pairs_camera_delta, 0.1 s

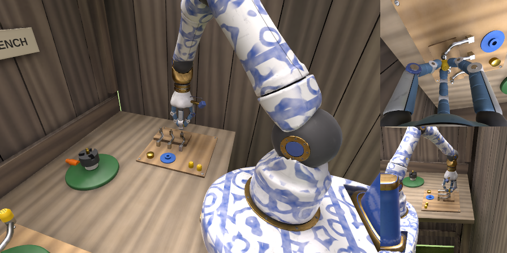R -34 -8 826, -3 85 52, -90 20 -38, 13, tips 0 -13 146, 16 9 146, -10 6 146. Base. Camera 506, 3 -85 -52

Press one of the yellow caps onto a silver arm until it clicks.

position x=+0 y=+5 z=+5 rotation rx=-1.6 ry=+1.0 rz=-1.7 grip=-13 thumb thumb_x=+0 thumb_y=+7 thumb_z=-3 index index_x=-11 index_y=-7 index_z=-6 middle middle_x=+10 middle_y=-4 middle_z=-5 | base forward=+0 left=+0 turn_left=+0.0
